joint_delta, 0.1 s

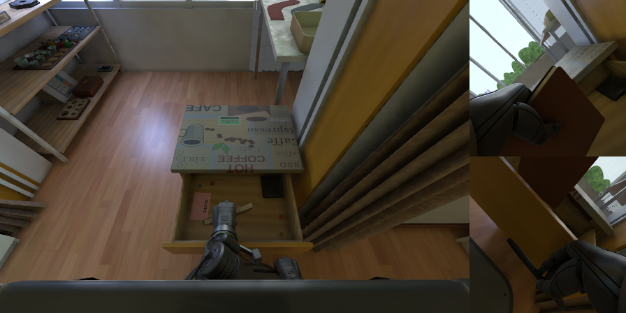R joints -54 10 -14 119 -19 -28 20, 173 -149 464, 0 0 -100, 99 15 0, 5, tips 14 29 104, 21 49 107, 5 45 106, -9 36 47, -19 35 43. L joints -22 10 -51 129 -53 -68 49, 312 13 625, 33 0 -94, -94 0 -33, 9, tips 15 -28 104, 13 -51 106, 3 -48 105, -10 -45 101, -22 -45 91. Torso joints 533. Base. Head 0 54. Camera 122 -1 1193, 58 0 -81, 0 -100 0

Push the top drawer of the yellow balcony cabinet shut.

R500500500500500500500495t501513495i499494498m500493496r500500500l500500500 L547511533556531499453491t501470484i503521490m501509496r500501499l500500500 B500500500 E499500
